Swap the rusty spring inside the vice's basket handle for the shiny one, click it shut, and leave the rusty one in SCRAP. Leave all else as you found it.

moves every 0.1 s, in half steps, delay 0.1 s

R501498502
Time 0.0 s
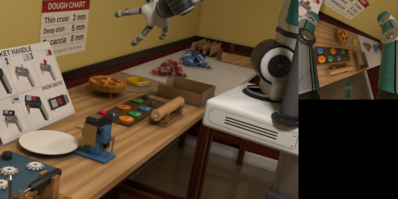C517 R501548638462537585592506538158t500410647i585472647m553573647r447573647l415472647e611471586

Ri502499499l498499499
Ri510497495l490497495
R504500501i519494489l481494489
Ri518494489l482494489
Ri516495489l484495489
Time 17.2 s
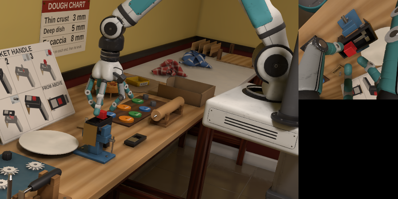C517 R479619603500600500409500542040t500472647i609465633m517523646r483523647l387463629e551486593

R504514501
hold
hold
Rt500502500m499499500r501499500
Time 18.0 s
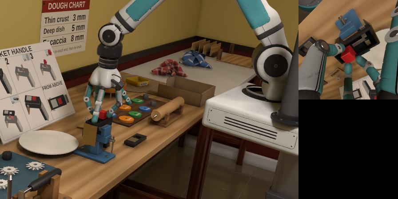C517 R478622603500600500409500542031t500477647i609465633m514519647r486519647l387463629e550487593

Rt500505500m497496500r503496500
Rt500505500m497496500r503496500
Rt500505500m497496500r503496500
Rt500501499m499499499r501499499
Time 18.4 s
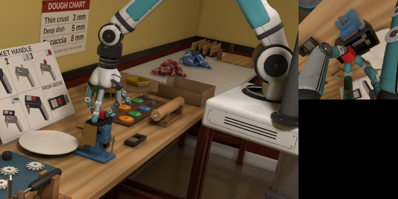C517 R478622603500600500409500542023t500481647i609465633m512516647r488516647l387463629e550487593

Rt500504497i503499497m497496497r503496497l502500502
Rt500508495i499500500m496494496r504494496l505502505
Rt500510495i496501503m496494496r504493496l506502505
Rt500509496i495501504l507502506
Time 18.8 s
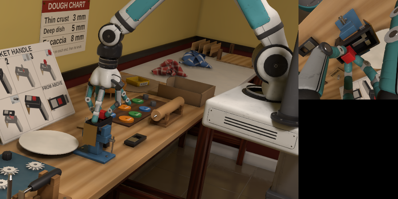C517 R478622603500600500409500542021t500482646i606466636m511515646r489515646l391465633e550487593

R504488501i496501503l506502505
R504476501i498501501m497494497l506502505
R502466501i499500501l506502505
R502464501
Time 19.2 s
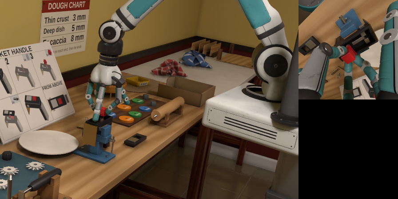C517 R479619603500600500409500542021t500482646i599468641m511515646r489515646l397467638e552486593

R502476501
hold
hold
hold
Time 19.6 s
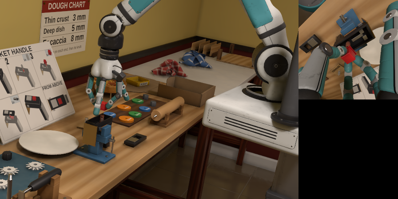C517 R478615603500600500409500542021t500482646i599468641m511515646r489515646l400468640e554484592

hold
R507492517500508500500
R510490535500516500500
R516498557500524500500
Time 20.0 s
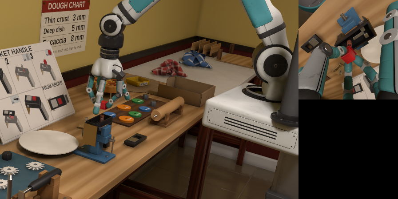C517 R479614606500600500412500547021t500482646i599468641m511515646r489515646l400468640e555484594

R520508573500530500500
R519514577500534500500
R517516576500536500500
R517520576500536500500
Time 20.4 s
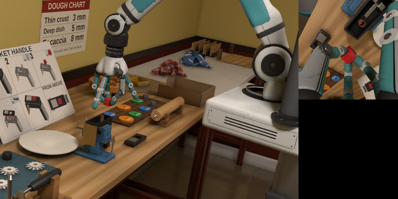C517 R482616621500600500424500565021t500482646i599468641m511515646r489515646l400468640e555485599

R519524575502534501500
R526540573502530501500i501500500m498494497r502493496
R531558570500526500500
R534572560500522500500
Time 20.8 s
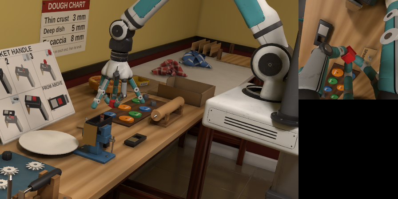C517 R487626639500600500444501583021t500482647i599468641m511515646r489515646l400468640e551490609

R530578551502518501500t500509495i499500501r502493497
R526584537502516501500i497501502
R520584525502516501500
R511566512500510500500i499500500
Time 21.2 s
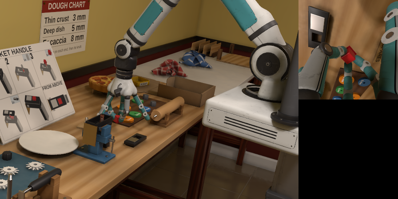C517 R492645647501600500456500590021t500482646i597468642m511515646r489515646l400468640e544499618

R505546504
R502530501i499500500m498494498
R502520499501500502500i497501502
Ri495502502
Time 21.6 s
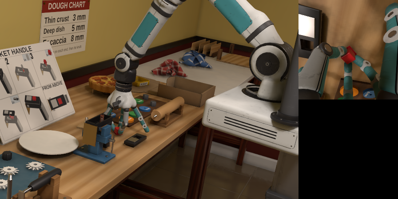C517 R493653648500600500457500590021t500482646i596469642m511515646r489515646l400468640e541504621

R502500501t500507497i497501502m499495498r502495498
R502498501t500502499i501500499m500498499r501498499
Rt500499500i504499498m500501500r499500500
Rm500501500r499501500
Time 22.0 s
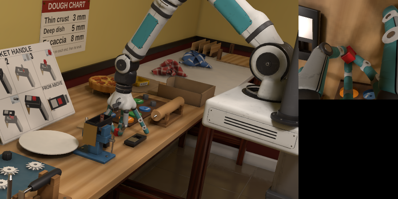C517 R493653648500600500457500590022t500481647i594469643m511515647r489516646l400468640e540504621

Rm501501500
Rt500499500m501501500r499501500
Rt500497500m503502500r498502500
Rt500492500i505498496m504505500r496505500l496499497
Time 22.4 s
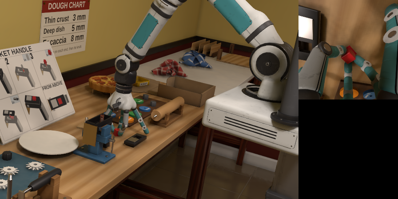C517 R493653648500600500457500590026t500479647i596469642m512517647r487517646l400468640e540504621

Ri511496492m504506500r496506500l493498495
Ri512496491m503505500
Rt500498500i510497492l493498494
Ri507498494l494498495
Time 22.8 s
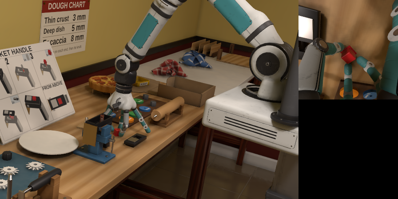C517 R493653648500600500457500590040t500472647i607465634m516523647r483523646l394466635e540504621

Ri505499496l494498494
hold
Rl498499498
Rl498499498
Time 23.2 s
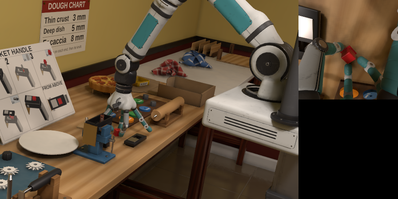C517 R493653648500600500457500590041t500472647i613464629m516523647r483523646l389464631e540504621

hold
R502496501l497499497
R502478501
R502456499500502500500t500502500m499498500r501499500l498499498
R501430490500514500500t500505500m497496500r503496500
R497412476500524500500t500505500m495493500r505493500
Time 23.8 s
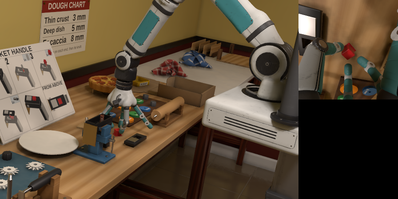C517 R493647647500600500459500591039t500473647i612464629m516522647r483523646l389464631e544499618

R490408457500530500500t500505500m497496500r503496500
R487414440499532502500t500505500m497495500r503496500
R482420430499534502500t500505500m498497500r503496500
R483428426499536502500t500503499i499500501m498497499r502497499l499500499
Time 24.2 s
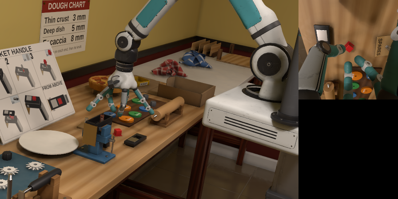C517 R490628637499600501481499598026t500479647i612464629m512517647r487517647l389464631e553487607

R482440428499536502500t500501500i500499500m499499500r501499500
R484452430498538499500t500501500m499499500r501499500l498500498
R484464430498538499500
R482476430498536499500l497499497
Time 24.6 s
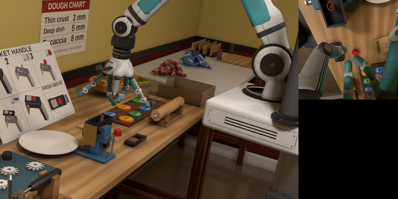C517 R485615621499600501510499600021t500482647i613463629m511515647r489515647l389464631e558483598

R482492428497536497500
R483504432499536498500
R487512446498530499500
R493514460498520501500
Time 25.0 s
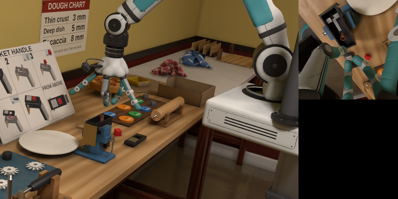C517 R481615605501600501536499593020t500482647i613463629m510514647r490514647l389464631e555484593

R498508480499510502500
hold
hold
R499516504
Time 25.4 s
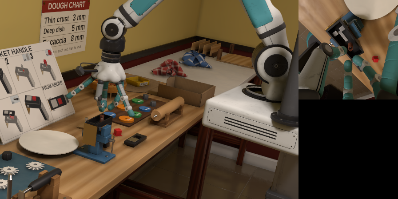C517 R480616601500600500542500591020t500482647i613463629m510514647r490514647l389464630e554484592

R494534505500502500500
R494536505
R499526502
hold
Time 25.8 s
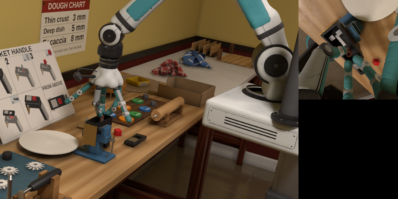C517 R479623602500600500543500590020t500482647i613463629m510514647r490514647l389464630e549487593

R506502500
hold
Rt500502500m499498500r500499500l499500499
Rt500505500m497496500r502496501
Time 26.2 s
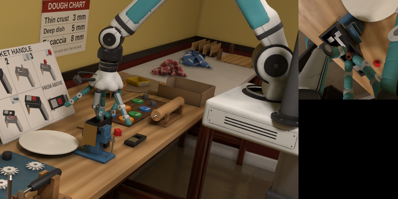C517 R479624602500600500543500590019t500482647i613463629m510514647r491514646l389464630e549487593

hold
R502498501t500505500m497495500r502496500l498499498
Rt500505500m497495500r503495500
Rt500500499m500499499r503495499
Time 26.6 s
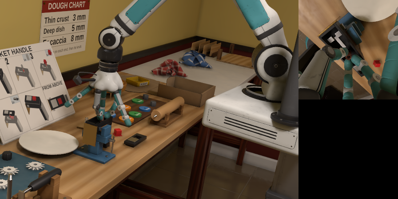C517 R479624602500600500543500590011t500486647i613463629m508511647r492511647l390464632e549488593

Rt500503498m498497497r502498498
Rt500506496i499501501m496494496r503496496l501500500
R502496501t500508496i495502505m495494496l504501504
R502486501i493503506l507502506
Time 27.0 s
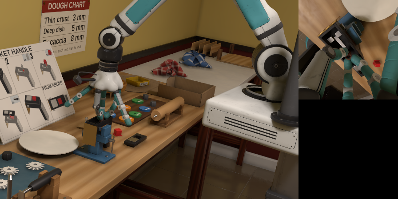C517 R479624602500600500543500590009t500487647i612463630m508510647r493509646l390464632e549488593

R504472501l506502505
R504460501i494502505l505502504
R504456501i494502505m497494497l504502503
R502472501i494502504l503501502
